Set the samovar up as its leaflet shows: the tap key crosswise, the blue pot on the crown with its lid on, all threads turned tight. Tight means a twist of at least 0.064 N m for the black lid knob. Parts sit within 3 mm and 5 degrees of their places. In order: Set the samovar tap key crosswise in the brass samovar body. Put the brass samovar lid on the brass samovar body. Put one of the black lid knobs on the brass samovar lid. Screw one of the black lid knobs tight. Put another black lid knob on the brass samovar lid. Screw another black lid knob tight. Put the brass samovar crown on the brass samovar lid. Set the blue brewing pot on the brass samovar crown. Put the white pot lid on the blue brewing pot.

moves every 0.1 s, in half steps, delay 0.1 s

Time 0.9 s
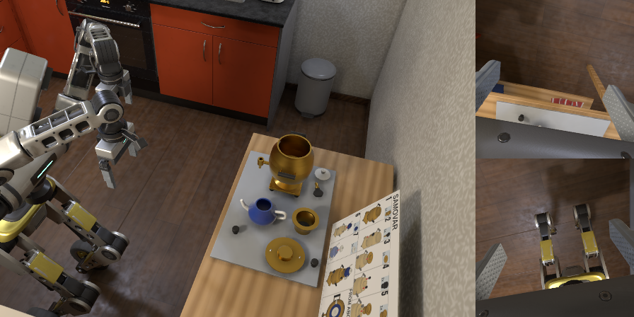C547 R429705428500600500471500404110e367669396 L415704484500600500529500596110e386673546

R500458500e500460500 L500460500e500460500
R500460500e500460500 L500460500e500460500
R500460500e500460500 L500460500e500460500
R500462500e500460500 L500462500e502460501
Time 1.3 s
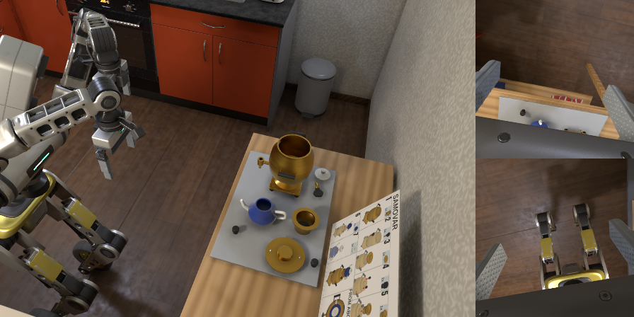C547 R429696428500600500471500404110e367660396 L415696484500600500529500596110e386664546

R500460500e500460500 L500460500e500460500
R500464500e499460497 L500464500e501462503
R500476500e498460496 L500476500e501464506
R500490500 L500490500
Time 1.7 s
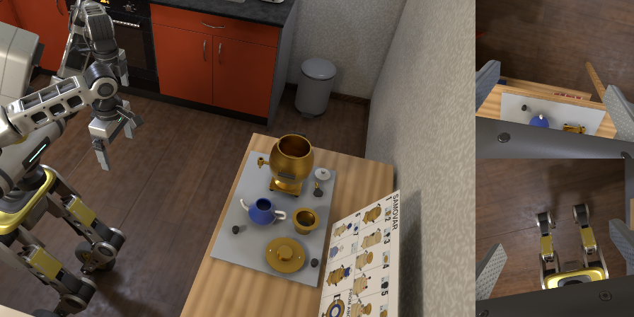C547 R429688428500600500471500404110e367652396 L415688484500600500529500596110e387656547

hold
hold
L500498500
hold
hold
